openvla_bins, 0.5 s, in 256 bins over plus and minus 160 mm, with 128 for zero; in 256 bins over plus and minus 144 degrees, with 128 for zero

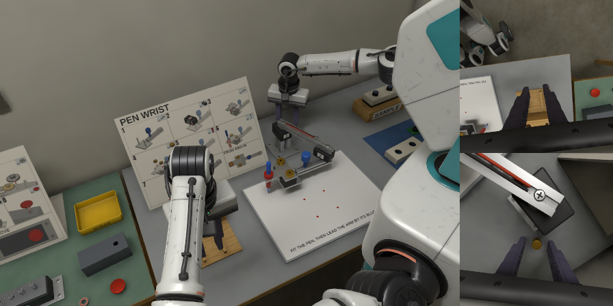R 207 -93 1273, 9 70 71, -92 -22 32, 46. L -42 199 749, 8 70 71, -90 35 -24, 28. Base. Camera 888, -8 -69 -71

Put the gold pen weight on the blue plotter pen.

129 132 132 128 128 128 51 128 128 128 128 128 128 57 128 128 128
